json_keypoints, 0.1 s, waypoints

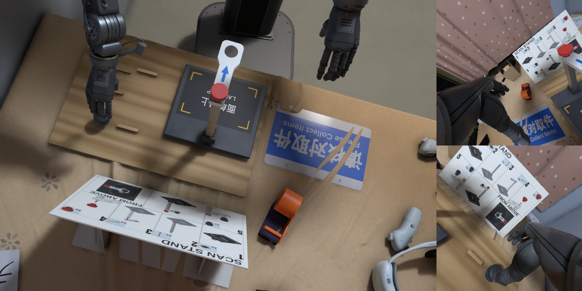R 605 -395 166, -1 0 -100, 100 -9 -1, 62, tips 12 2 104, 17 76 106, 4 76 105, -11 76 102, -23 76 91. L 543 61 398, 0 0 -100, -100 0 0, 81, tips 13 10 103, 18 -89 104, 3 -90 105, -11 -90 102, -24 -88 86. Base. Camera 1013 -186 1164, -31 6 -95, -8 99 9
{"right": {"points": [605.7, -395.2, 286.4, 564.0, -390.9, 166.7, 645.7, -398.6, 166.1], "thumb": [12.3, 1.7, 104.1], "index": [17.4, 76.4, 105.8], "middle": [3.7, 76.2, 105.3], "ring": [-10.7, 76.4, 102.1], "little": [-22.7, 76.5, 91.2]}, "left": {"points": [542.9, 61.2, 518.2, 492.4, 61.2, 398.3, 593.0, 61.3, 398.1], "thumb": [12.7, 10.3, 103.3], "index": [17.7, -89.0, 104.3], "middle": [3.3, -89.5, 105.2], "ring": [-10.5, -90.1, 102.1], "little": [-23.7, -87.9, 85.7]}, "base": [0.0, 0.0, 0.000]}

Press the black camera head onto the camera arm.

{"right": {"points": [603.3, -435.0, 233.4, 561.8, -434.7, 113.5, 644.1, -435.6, 113.3], "thumb": [12.0, 1.2, 104.2], "index": [18.1, 77.1, 105.6], "middle": [3.0, 76.6, 105.8], "ring": [-10.7, 76.6, 102.1], "little": [-23.0, 78.0, 91.1]}, "left": {"points": [543.1, 61.7, 518.1, 492.6, 61.7, 398.2, 593.2, 61.8, 398.0]}, "base": [0.1, 0.2, 0.000]}
